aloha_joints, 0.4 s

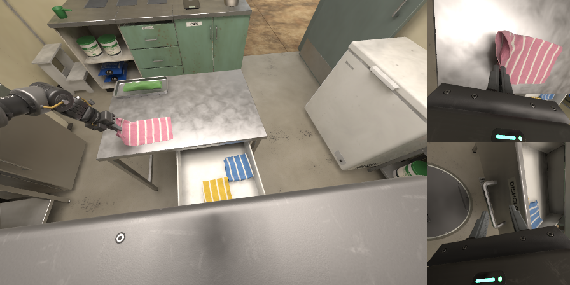R joints -27 24 -82 110 63 -21 -79, 119 -78 782, 65 28 -71, 74 2 68, 45. L joints 84 46 -118 68 -43 16 -57, 607 418 912, 17 -26 -95, 6 -96 27, 3. Torso joints 856. Base. Head -7 60. Camera 116 -8 1535, 49 -6 -87, -12 -99 0
[1.473, 0.804, -2.055, 1.193, -0.752, 0.286, -0.988, 0.03, -0.470, 0.424, -1.428, 1.913, 1.104, -0.368, -1.382, 0.41, 0.856, 0.000, 0.000, 0.000, -0.122, 1.050]

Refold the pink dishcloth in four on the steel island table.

[1.380, 0.801, -2.055, 1.037, -0.669, 0.423, -1.067, 0.00, -0.470, 0.423, -1.428, 1.912, 1.104, -0.367, -1.382, 0.41, 0.856, 0.000, 0.000, 0.000, -0.121, 1.050]
